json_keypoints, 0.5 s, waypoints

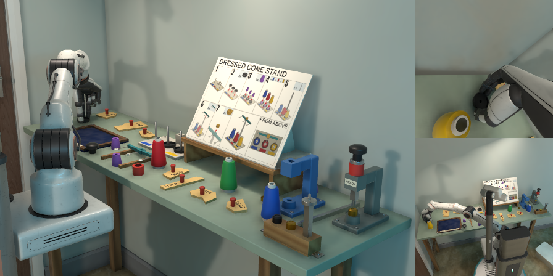R 532 727 826, -1 0 -100, 66 75 -1, 49, tips 22 32 177, 33 102 178, 9 103 178, -14 60 80, -31 59 73. Base. Camera -618 -1506 1490, 61 74 -30, 77 -64 0
{"arm": {"points": [532.9, 727.2, 946.4, 508.8, 700.9, 826.7, 554.7, 752.6, 826.1], "thumb": [21.7, 32.1, 176.6], "index": [33.4, 101.9, 178.0], "middle": [9.1, 102.9, 177.7], "ring": [-14.1, 59.8, 79.9], "little": [-31.0, 59.4, 72.8]}, "base": [0.0, 0.0, 0.000]}

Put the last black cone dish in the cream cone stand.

{"arm": {"points": [566.4, 633.0, 990.1, 520.1, 651.6, 877.6, 564.9, 683.6, 877.9], "thumb": [22.0, 40.4, 175.3], "index": [33.2, 98.9, 177.2], "middle": [9.1, 99.1, 176.7], "ring": [-14.2, 60.7, 79.0], "little": [-30.6, 59.7, 72.6]}, "base": [0.0, 0.3, 0.000]}
